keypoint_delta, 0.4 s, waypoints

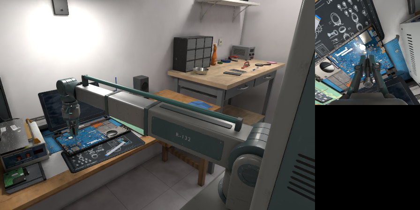R -397 493 846, -1 100 -3, -97 -2 -23, 9. Base. Camera 576, 0 38 92, 100 -1 0

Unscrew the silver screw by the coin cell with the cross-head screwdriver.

R500506498492500502516500492
